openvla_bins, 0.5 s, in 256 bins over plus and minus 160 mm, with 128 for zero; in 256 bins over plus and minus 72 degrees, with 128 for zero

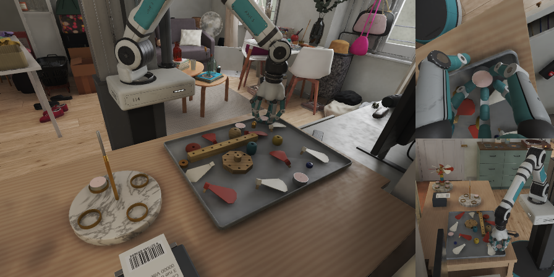R 228 -81 862, -3 83 55, 68 43 -60, 52, tips 0 -53 147, 24 -7 148, 14 20 146, -14 20 147, -25 -7 148. Base. Camera 431, 3 -83 -56

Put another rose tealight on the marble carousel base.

128 120 123 128 128 128 83 128 128 128 128 128 128 128 128 128 128 128 128 129 128 127 128 128 128
